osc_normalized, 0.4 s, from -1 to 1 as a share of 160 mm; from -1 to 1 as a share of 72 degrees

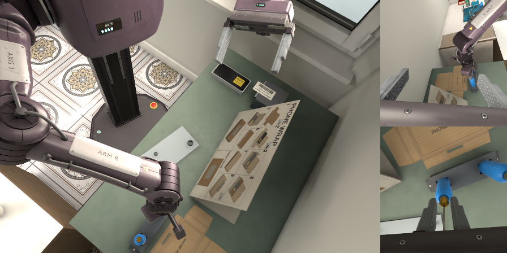R 560 -119 145, 0 0 -100, 8 -100 0, 22. L 441 142 567, 58 -69 -42, -81 -43 -41, 110. Base. Camera 635 -167 974, -29 30 -91, 53 84 10

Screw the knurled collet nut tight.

[0.000, -0.002, -0.003, 0.003, 0.002, 0.696, 0.61, 0.000, 0.000, 0.000, 0.000, 0.000, 0.000, -1.00, 0.000, 0.000, 0.000]
